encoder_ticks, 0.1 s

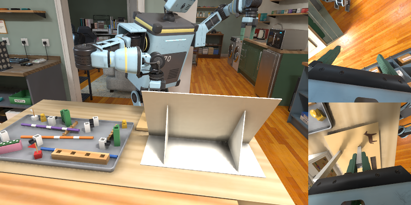R joints 93 73 -83 134 82 -88 17, 335 -306 957, 0 0 -100, -70 71 0, 13. L joints 20 119 18 109 124 -97 25, 346 430 1230, 0 0 -100, 0 100 0, 110. Torso joints 470. Base. Camera 1022 -858 1339, -72 57 -40, 62 79 1
3106,2876,1105,3578,2979,1047,2242,13,2273,3405,2256,3285,3464,939,2338,110,470,0,0,2048

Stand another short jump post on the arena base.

3091,2874,1097,3574,2960,1060,2242,0,2273,3405,2256,3285,3464,939,2338,110,470,0,0,2048
